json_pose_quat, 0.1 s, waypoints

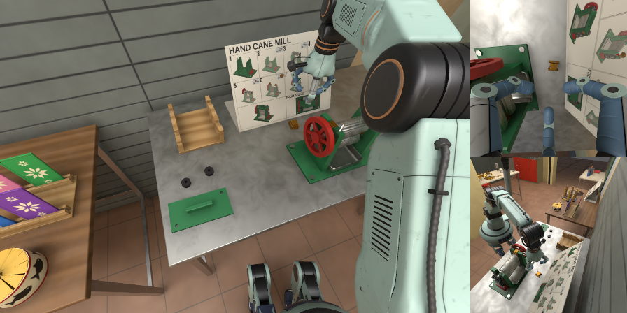R 595 -59 168, -1 2 -100, 95 -30 -1, 48, tips 0 -32 132, 28 16 133, -27 16 133. Base. Camera 64 207 593, 57 -3 -82, -5 -100 0
{"arm": {"position": [0.595, -0.059, 0.168], "rotation": [0.008, -0.807, -0.590, -0.002], "gripper": 0.048, "thumb": [0.000, -0.032, 0.132], "index": [0.028, 0.016, 0.133], "middle": [-0.027, 0.016, 0.133]}, "base": [0.000, 0.000, 0.000]}

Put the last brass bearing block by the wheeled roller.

{"arm": {"position": [0.606, -0.057, 0.134], "rotation": [0.005, -0.937, -0.348, -0.001], "gripper": 0.049, "thumb": [0.000, -0.031, 0.133], "middle": [-0.028, 0.017, 0.132]}}
